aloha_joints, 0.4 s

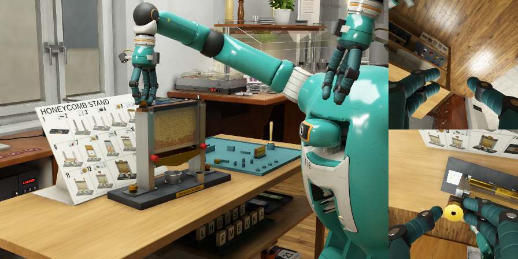R joints 120 68 -86 70 -67 96 -11, 557 -278 291, 10 10 -99, -74 -65 -14, 29, tips 0 -24 146, 12 22 146, -12 22 147. L joints 113 97 -55 109 -63 106 110, 376 324 365, 26 -10 -96, 44 90 3, 38, tips 0 28 146, 12 -27 146, -12 -27 147. Torso joints 469. Base. Camera 1004 1061 480, -41 -89 -19, -91 41 0
[1.965, 1.698, -0.968, 1.899, -1.093, 1.843, 1.918, 0.30, 0.000, 0.028, 0.146, 0.012, -0.027, 0.146, -0.012, -0.027, 0.147, 2.089, 1.179, -1.495, 1.229, -1.170, 1.671, -0.199, 0.23, 0.000, -0.024, 0.146, 0.012, 0.022, 0.146, -0.012, 0.022, 0.147, 0.469, 0.000, 0.000, 0.000]

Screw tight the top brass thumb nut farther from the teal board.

[1.967, 1.697, -0.968, 1.899, -1.093, 1.844, 1.919, 0.30, 0.000, 0.028, 0.146, 0.012, -0.027, 0.146, -0.012, -0.027, 0.147, 2.054, 1.180, -1.426, 1.241, -1.205, 1.696, -1.106, 0.23, 0.000, -0.024, 0.146, 0.012, 0.022, 0.146, -0.012, 0.022, 0.147, 0.469, 0.000, 0.000, 0.000]
